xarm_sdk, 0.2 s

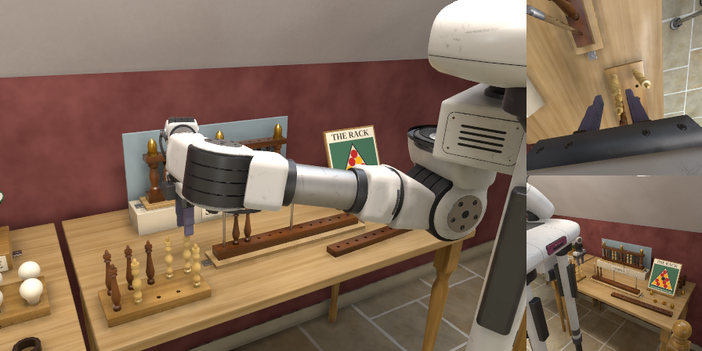R 767 70 152, 1 0 -100, -92 39 -1, 40. Base. Camera 81 684 635, 56 -74 -36, -79 -61 3
arm.set_servo_cartesian([767.1, 70.5, 152.0, -179.6, 0.2, -113.0])
arm.set_gripper_position(306)
base.move(0.0, 0.0, 0.0)

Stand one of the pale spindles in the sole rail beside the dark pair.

arm.set_servo_cartesian([766.7, 69.2, 128.1, -179.7, 0.1, -113.0])
